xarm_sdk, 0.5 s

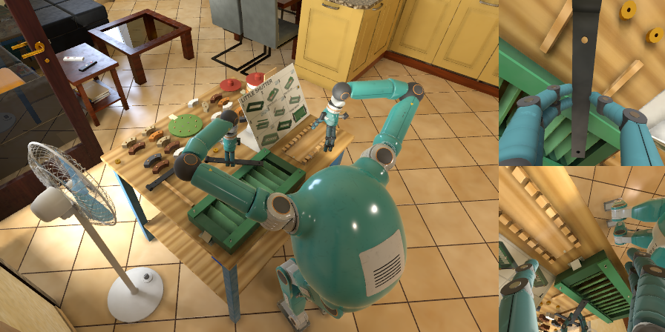R 357 -186 175, 5 19 -98, -97 24 0, 126, tips 0 -75 145, 12 74 146, -12 74 147. L 503 186 96, 0 1 -100, 81 -59 0, 22, tips 0 19 145, 12 -20 146, -12 -20 146. Base. Camera -371 607 1122, 58 -34 -74, -51 -86 0
right.set_servo_cartesian([357.1, -186.4, 174.9, -179.8, 11.3, -103.9])
right.set_gripper_position(850)
right.move_thumb(0.0, -75.2, 145.4)
right.move_index(11.5, 73.8, 146.2)
right.move_middle(-11.5, 74.2, 147.1)
left.set_servo_cartesian([503.1, 186.4, 95.9, -179.8, -0.3, 54.0])
left.set_gripper_position(147)
left.move_thumb(0.0, 19.0, 144.7)
left.move_index(11.5, -19.9, 146.1)
left.move_middle(-11.5, -19.9, 146.2)
base.move(0.0, 0.0, 0.0)

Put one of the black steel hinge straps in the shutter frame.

right.set_servo_cartesian([357.0, -186.3, 174.6, -179.8, 11.4, -103.9])
right.move_thumb(0.0, -75.0, 145.4)
right.move_index(11.5, 74.2, 146.7)
right.move_middle(-11.5, 74.1, 147.1)
left.set_servo_cartesian([469.9, 92.3, 97.2, -179.7, 0.0, 32.5])
left.set_gripper_position(48)
left.move_thumb(0.0, -6.4, 132.4)
left.move_index(11.5, 0.1, 138.6)
left.move_middle(-11.5, 1.0, 138.2)
base.move(-0.1, -0.2, 0.0)
